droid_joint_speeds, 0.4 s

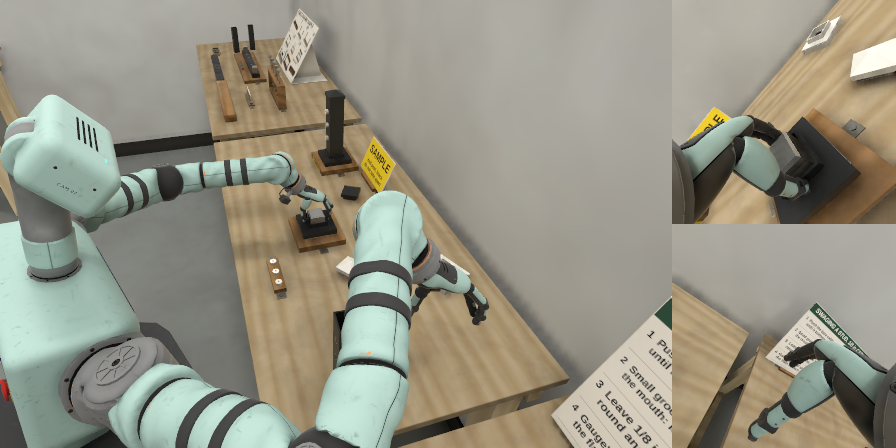R joints 113 98 -78 114 -140 115 -140, 492 -384 333, 0 0 -100, 77 -64 0, 81, tips 13 -10 103, 18 89 104, 3 90 105. L joints 71 45 -49 63 84 -63 23, 698 218 58, 0 0 -100, -92 39 0, 53, tips 13 -7 105, 17 -72 105, 3 -73 105. Torso joints 189. Base. Camera 85 -630 850, 50 61 -61, 78 -63 1

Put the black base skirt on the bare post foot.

[0.00, 0.00, 0.00, 0.00, 0.00, 0.00, 0.00, 0.00, 0.000, 0.000, 0.000, 0.000, 0.000, 0.000, 0.000, 0.000, 0.000, -0.01, -0.01, 0.00, -0.02, -0.01, 0.02, -0.01, 0.53, 0.000, 0.000, 0.000, 0.000, 0.000, 0.000, 0.000, 0.000, 0.000, 0.000, 0.000, 0.000, 0.000]
